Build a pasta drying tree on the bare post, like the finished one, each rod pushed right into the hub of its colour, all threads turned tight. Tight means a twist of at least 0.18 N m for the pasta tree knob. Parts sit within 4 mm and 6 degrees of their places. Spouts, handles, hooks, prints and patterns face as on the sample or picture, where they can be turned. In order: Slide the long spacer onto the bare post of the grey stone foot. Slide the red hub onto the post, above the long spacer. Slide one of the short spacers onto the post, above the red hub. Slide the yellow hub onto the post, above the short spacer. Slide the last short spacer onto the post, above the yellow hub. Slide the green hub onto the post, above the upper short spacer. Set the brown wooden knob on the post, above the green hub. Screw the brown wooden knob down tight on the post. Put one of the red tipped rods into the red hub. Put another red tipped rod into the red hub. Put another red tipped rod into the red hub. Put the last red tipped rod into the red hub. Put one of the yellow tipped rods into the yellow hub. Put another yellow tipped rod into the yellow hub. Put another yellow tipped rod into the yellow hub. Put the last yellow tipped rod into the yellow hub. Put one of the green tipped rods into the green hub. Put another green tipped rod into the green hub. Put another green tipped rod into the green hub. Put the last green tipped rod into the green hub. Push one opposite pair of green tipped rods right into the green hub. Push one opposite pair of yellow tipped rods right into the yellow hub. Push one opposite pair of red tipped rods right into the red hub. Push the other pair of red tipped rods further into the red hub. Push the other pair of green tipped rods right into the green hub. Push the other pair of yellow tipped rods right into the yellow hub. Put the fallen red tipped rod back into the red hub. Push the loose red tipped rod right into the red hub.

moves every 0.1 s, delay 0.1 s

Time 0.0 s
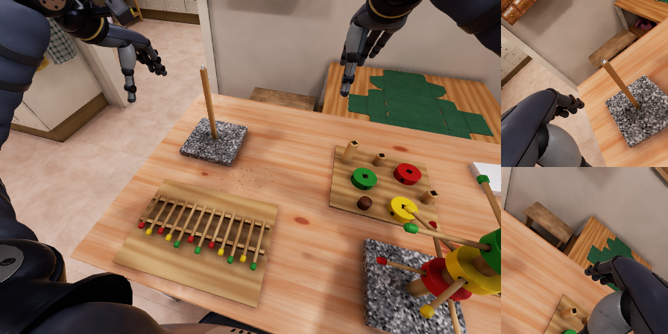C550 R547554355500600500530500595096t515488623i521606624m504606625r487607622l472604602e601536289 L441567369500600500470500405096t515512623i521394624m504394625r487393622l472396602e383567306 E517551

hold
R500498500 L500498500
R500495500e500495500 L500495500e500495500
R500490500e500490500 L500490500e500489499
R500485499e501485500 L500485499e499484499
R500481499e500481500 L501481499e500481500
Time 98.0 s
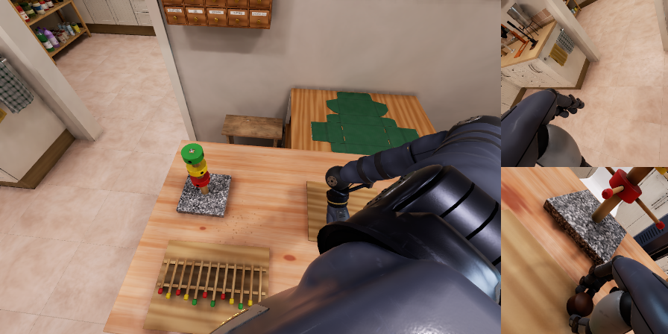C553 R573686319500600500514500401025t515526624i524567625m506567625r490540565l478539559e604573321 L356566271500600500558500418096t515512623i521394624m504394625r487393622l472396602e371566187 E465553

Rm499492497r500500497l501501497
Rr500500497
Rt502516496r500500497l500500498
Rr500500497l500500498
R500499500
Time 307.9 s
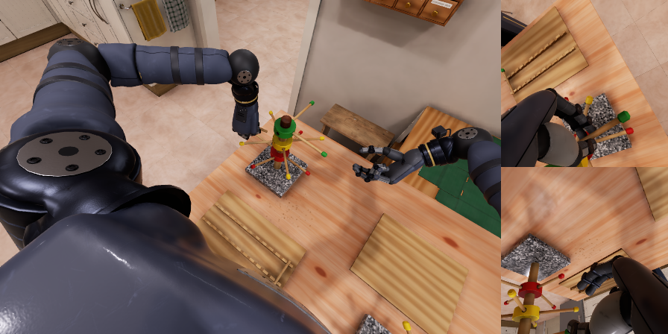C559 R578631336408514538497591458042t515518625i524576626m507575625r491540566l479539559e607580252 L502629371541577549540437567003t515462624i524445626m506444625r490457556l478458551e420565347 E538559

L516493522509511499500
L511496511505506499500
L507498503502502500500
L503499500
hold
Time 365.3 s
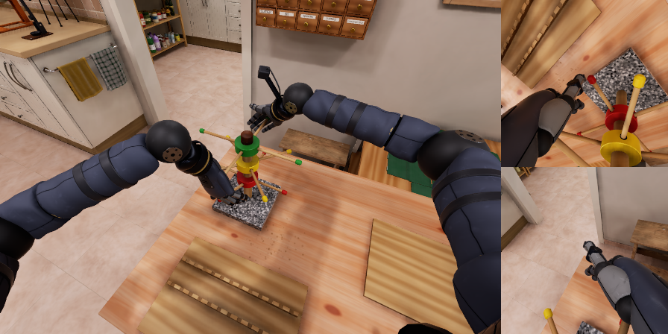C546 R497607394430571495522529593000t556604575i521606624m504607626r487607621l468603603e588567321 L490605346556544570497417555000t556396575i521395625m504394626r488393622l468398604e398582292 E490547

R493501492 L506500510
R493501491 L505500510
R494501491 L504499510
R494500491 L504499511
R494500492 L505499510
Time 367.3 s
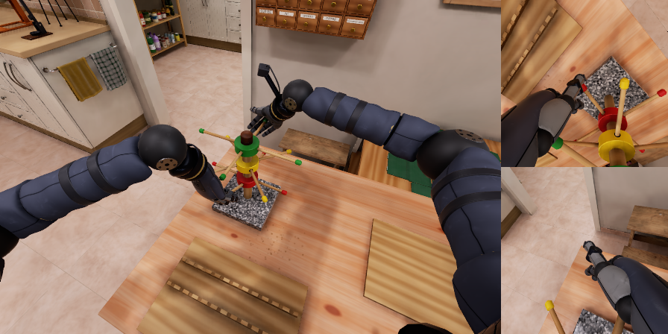C546 R498607391429569489526540588000t556604575i521606624m504607626r487607621l468603603e587567322 L483602344554541574514410540000t556396575i521395625m504394626r488393622l468398604e395579291 E490547

R523502503485505502500e504495499 L468492495516507519500
R522504499485505502500 L472494501516508519500
R521504496485505501500 L477497505517509518500
R520505493484505501500 L481501507517509518500
R519507491484506501500 L485504510518509517500
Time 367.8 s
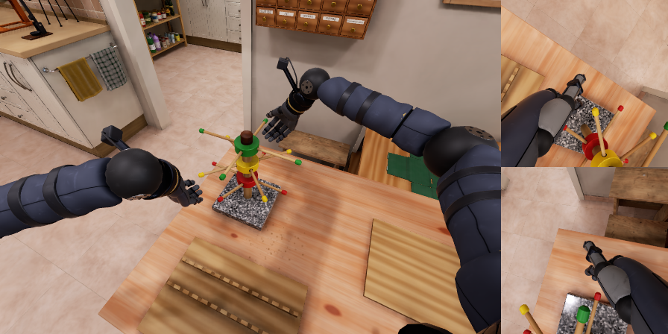C546 R510608391425562478533564569000t556604575i521606624m504607626r487607621l468603603e589565321 L467598343552535578550413506000t556396575i521395625m504394626r488393622l468398604e384571284 E490547

R518509490485507500500 L489507512519509515500
R517511488486507500500 L493510514519509515500
R515513486486508500500 L495510515519509514500
R512515484486509500500 L498512516520509514500e499506496
R510515484486508499500 L501514517520509514500e502501502
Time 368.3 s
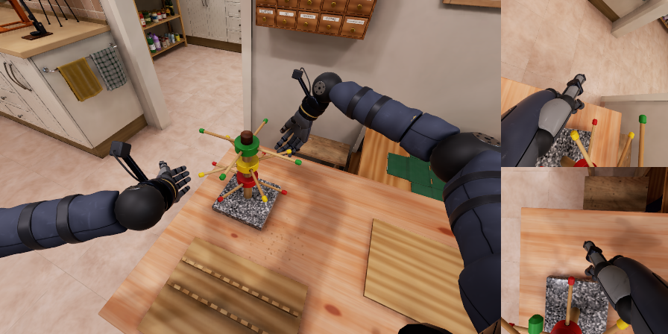C546 R519614384421554472540581543000t556604575i521606624m504607626r487607621l468603603e592567319 L463602351558523578570437467000t556396575i521395625m504394626r488393622l468398604e381573280 E490547

R506515484486507499500 L506515518520509514500e507505506
R502514484488507500500 L509516520520509514500
R499511486491506501500 L513517520519508514500
R498508490493504500500 L516515517517507513500
R497505493495502500500 L514509512512505509500
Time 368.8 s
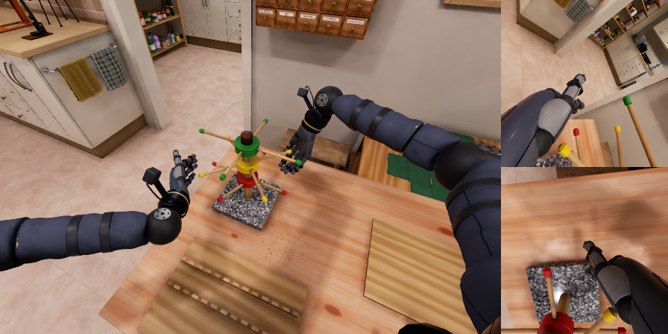C546 R520621375417548472544588519000t556604575i521606624m504607626r487607621l468603603e595570317 L468611361566511574574475437000t556396575i521395625m504394626r488393622l468398604e385578282 E490547

R496503496 L509504507506502504500
L504501502502500501500
hold
L500499500500500500500
hold
R500500499 L500500500
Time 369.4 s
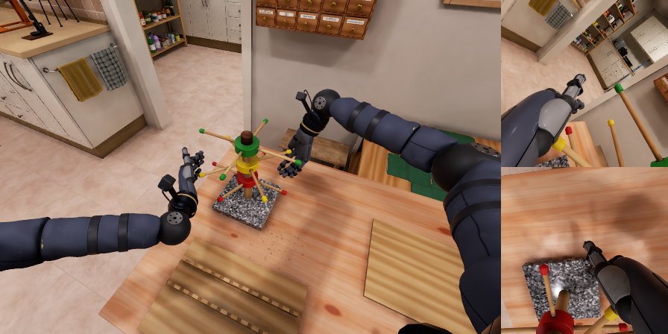C546 R519622374417547471544588516000t556604575i521606624m504607626r487607621l468603603e594571317 L472613363568509573573485433000t556396575i521395625m504394626r488393622l468398604e389582285 E490547

R497499498 L503500501
R494499497 L506500502
R492498496 L508500503
R491499496 L509500503
R491499496 L509500503
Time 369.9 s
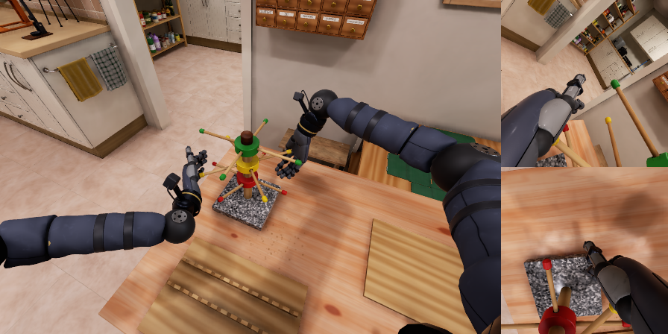C546 R516621372417547471544588516000t556604575i521606624m504607626r487607621l468603603e594571317 L475613364568509573573485433000t556396575i521395625m504394626r488393622l468398604e391582286 E490547

R491500496 L509500503
R491500497 L509500502e508498508
R493500498 L507500502e507495508
R494500497 L506499502e506493508
R494500496 L507498502e507494508
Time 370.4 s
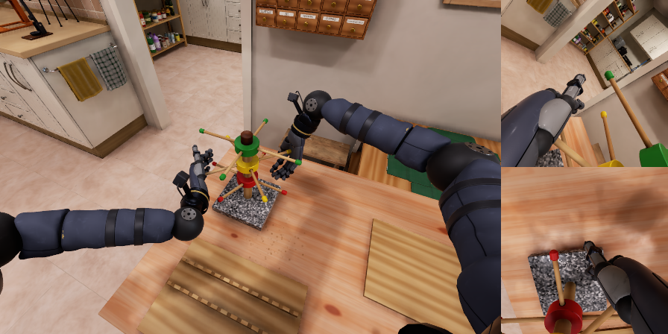C546 R512621371417547472545588516000t556604575i521606624m504607626r487607621l468603603e593571318 L478613366568509573573485433000t556396575i521395625m504394626r488393622l468398604e395582290 E490547

R492500495 L509498503e508498507
R489499494 L512498503e509500507
R488500494 L513498503
R489500495 L513498503
R489500496 L513499503
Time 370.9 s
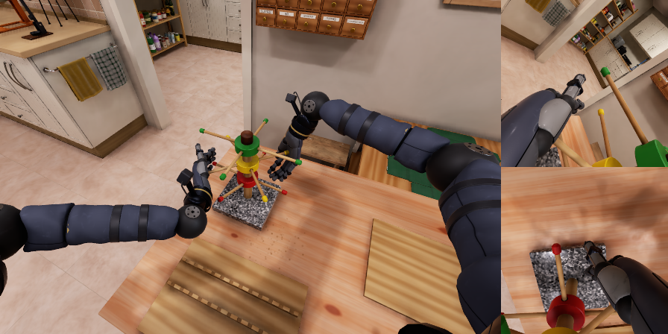C546 R510621370416547472544588516000t556604575i521606624m504607626r487607621l468603603e593571318 L481612367569509572573485433000t556396575i521395625m504394626r488393622l468398604e397580292 E490547

R488500496 L513499503
R488500495e494497504 L513499503
R488500495e496495503 L512499503
R491500496e496497503 L510499502
Re496501502
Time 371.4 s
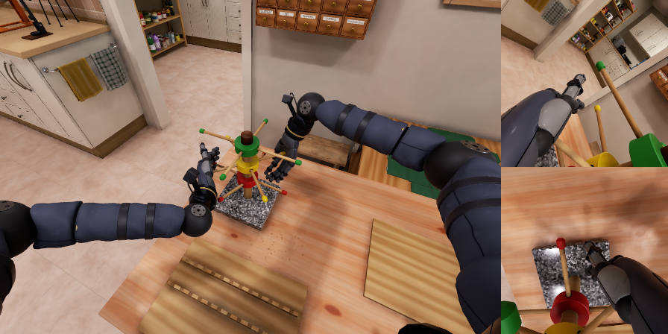C546 R508621369416547472544588516000t556604575i521606624m504607626r487607621l468603603e591571319 L483613368568509572573485433000t556396575i521395625m504394626r488393622l468398604e400580294 E490547

hold
hold
R491500497500500499500 L510497501
L510496501
hold
hold
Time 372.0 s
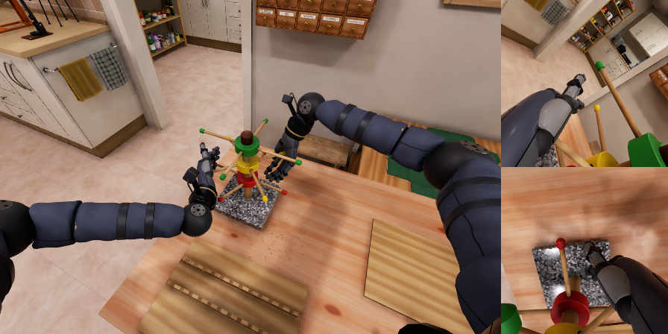C546 R508621369416546472544589515000t556604575i521606624m504607626r487607621l468603603e591571319 L484612367569509572572485433000t556396575i521395625m504394626r488393622l468398604e400580294 E490547

L510498501
hold
R492500497 L509498501
R496500499503499501500 L507498500
R502501502506498503500 L504499500
R510505510512497506500 L502499499
R518508519517496510500 L499500498
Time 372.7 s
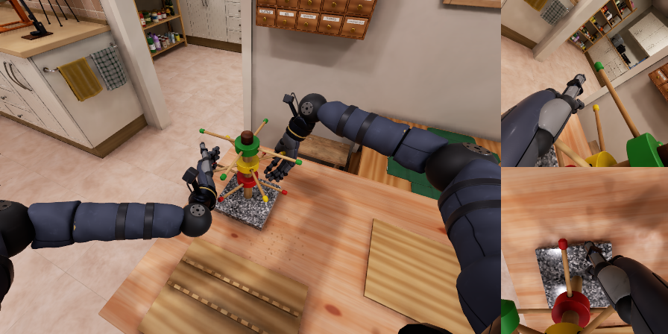C546 R508621369415545472542589518000t556604575i521606624m504607626r487607621l468603603e593572318 L484612367569509572572485432000t556396575i521395625m504394626r488393622l468398604e399580294 E490547

R517510523519494514500 L494503496499497500500
R512510524518492515500 L488507493498496499500
R506509523518492515500 L484509491497496499500
R500507521518493516500 L483510490496496499500
R498506519518495516500 L489511488495495499500
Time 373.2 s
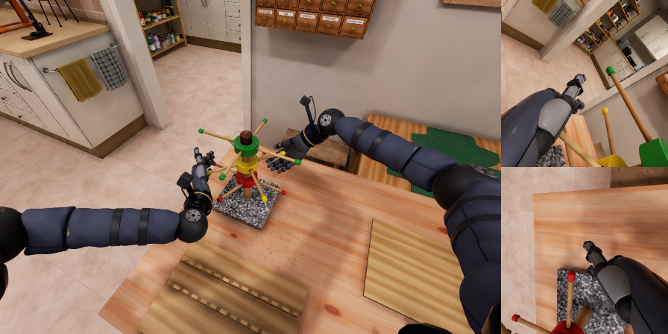C546 R514626381409532474514584552000t556604575i521606624m504607626r487607621l468603603e597581312 L479614364566510575575483436000t556396575i521395625m504394626r488393622l468398604e396581291 E490547

R496505517518497516500 L495512487495494498500
R494503515519500516500 L500512486494492498500
R492502513520502515500 L503512485492491498500
R491500510521504513500 L506511485491492497500e513504507
R490499508521505513500 L507510486492493497500e514498511
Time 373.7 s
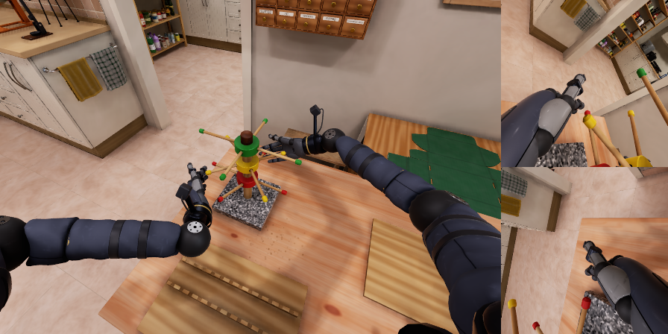C546 R512627390404514476490564576000t556604575i521606624m504607626r487607621l468603603e591595308 L475620358557516580581475447000t556396575i521395625m504394626r488393622l468398604e397586290 E490547

R489498507521505512500 L508507488492494497500
R487498506521506511500 L509505490491494497500
R486496504521506511500 L508504491491495497500
R485495501522505511500e468522491 L508503492492496498500
R484495499521503510500 L506502496495497499500
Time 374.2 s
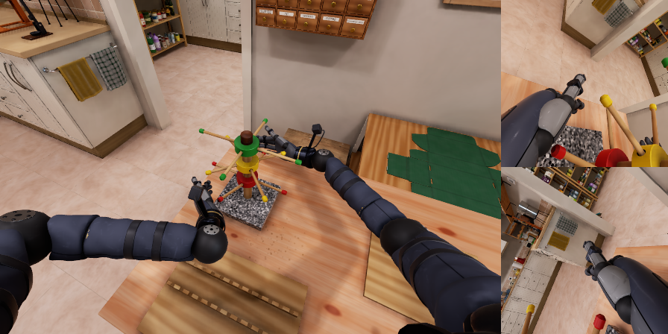C546 R505625395401497489489522597000t556604575i521606624m504607626r487607621l468603603e578611301 L480625351548528583585461464000t556396575i521395625m504394626r488393622l468398604e404587294 E490547

R485495497519502509500 L505502500498498499500
R488496495513501507500 L504501502499499499500e506498504
R492498495507500504500 L503500502499499500500e506494506
R497499497 L503500501499499500500
R500499499501500500500 L502500500
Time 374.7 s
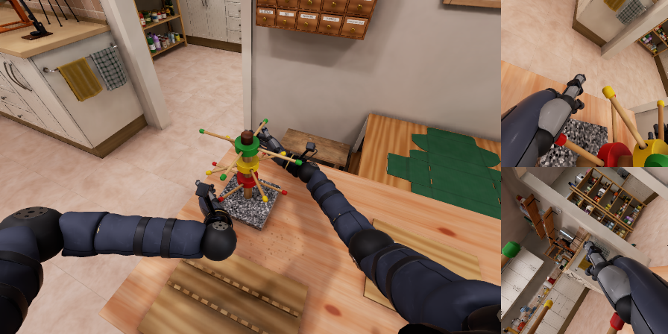C546 R498623393402486490491491599000t556604575i521606624m504607626r487607621l468603603e565616299 L482627350545532583586458470000t556396575i521395625m504394626r488393622l468398604e408587296 E490547

hold
hold
hold
hold
L501500501
